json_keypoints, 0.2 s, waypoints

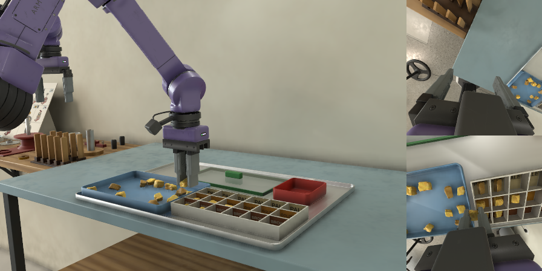R 366 -471 66, 0 1 -100, -29 -96 -1, 20. L 586 38 230, 0 0 -100, 0 -100 0, 94. Base. Camera -494 -815 327, 93 33 -17, 33 -94 -3
{"right": {"points": [365.9, -472.0, 186.2, 372.0, -452.4, 66.3, 360.7, -490.4, 66.1]}, "left": {"points": [585.8, 38.5, 349.7, 585.8, -18.6, 229.7, 585.8, 95.4, 229.7]}, "base": [0.0, 0.0, 0.000]}

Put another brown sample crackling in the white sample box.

{"right": {"points": [326.1, -525.8, 185.0, 331.3, -507.9, 65.0, 320.3, -543.6, 65.0]}, "left": {"points": [585.7, 38.4, 349.8, 585.7, -18.7, 229.8, 585.7, 95.3, 229.8]}}
